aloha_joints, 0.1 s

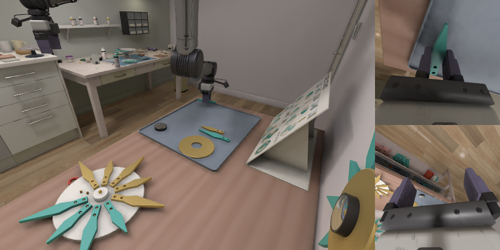R joints 72 22 -93 83 -105 78 -117, 553 -81 319, 0 0 -100, 0 -100 0, 94. L joints 1 0 -125 80 1 -79 -88, -152 -49 41, 0 0 -100, 54 84 0, 24. Torso joints 701. Base. Camera 188 863 451, -21 -83 -52, -97 23 2
[0.016, 0.002, -2.180, 1.397, 0.015, -1.383, -1.534, 0.26, 1.259, 0.391, -1.629, 1.447, -1.840, 1.363, -2.048, 1.00, 0.701, 0.000, 0.000, 0.000]

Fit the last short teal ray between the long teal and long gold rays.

[0.053, 0.061, -2.131, 1.539, 0.011, -1.458, -1.482, 0.01, 1.259, 0.390, -1.629, 1.445, -1.840, 1.364, -2.049, 1.00, 0.701, 0.000, 0.000, 0.000]
